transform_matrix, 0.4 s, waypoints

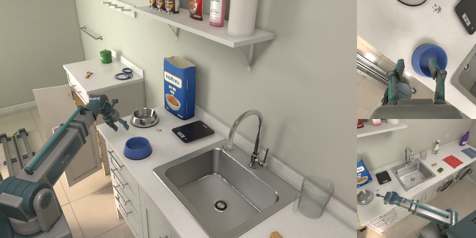R 567 355 1043, 46 9 -88, 65 -72 27, 59. Camera 99 -895 1887, 48 71 -52, 83 -56 0
matrix: 0.609 0.646 0.461 0.567 0.693 -0.716 0.088 0.355 0.387 0.266 -0.883 1.043; gripper: 0.059

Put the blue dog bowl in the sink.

matrix: 0.781 0.446 0.436 0.552 0.432 -0.891 0.137 0.326 0.450 0.082 -0.889 1.024
